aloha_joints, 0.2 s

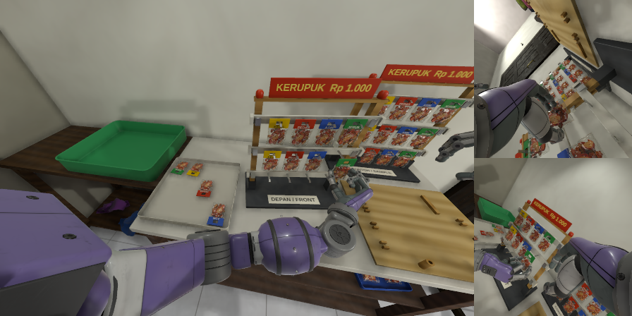R joints 94 54 -41 77 111 -67 -46, 616 -242 1043, 23 36 -91, 48 77 42, 30, tips 15 24 124, 21 69 125, 3 69 125, -12 70 121. L joints 63 -2 -59 75 -70 -48 -5, 646 -76 909, 87 47 17, -48 88 0, 48, tips 15 -15 124, 23 -78 125, 6 -78 125, -10 -41 61. Torso joints 382. Base. Head 29 40. Camera 176 42 1271, 67 37 -64, 49 -87 0
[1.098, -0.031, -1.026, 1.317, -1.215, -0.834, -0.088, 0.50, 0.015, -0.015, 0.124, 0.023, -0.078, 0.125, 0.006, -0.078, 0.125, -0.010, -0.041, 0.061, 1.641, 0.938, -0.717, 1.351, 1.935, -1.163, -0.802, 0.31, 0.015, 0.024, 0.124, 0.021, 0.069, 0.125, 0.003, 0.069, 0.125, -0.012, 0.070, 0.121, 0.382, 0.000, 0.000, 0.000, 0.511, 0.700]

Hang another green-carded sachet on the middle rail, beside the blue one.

[1.097, -0.027, -1.021, 1.317, -1.210, -0.824, -0.088, 0.34, 0.015, -0.017, 0.124, 0.023, -0.077, 0.126, 0.006, -0.076, 0.125, -0.010, -0.041, 0.061, 1.641, 0.937, -0.717, 1.350, 1.935, -1.163, -0.803, 0.31, 0.015, 0.024, 0.124, 0.021, 0.070, 0.126, 0.003, 0.070, 0.125, -0.013, 0.070, 0.122, 0.382, 0.000, 0.000, 0.000, 0.512, 0.699]
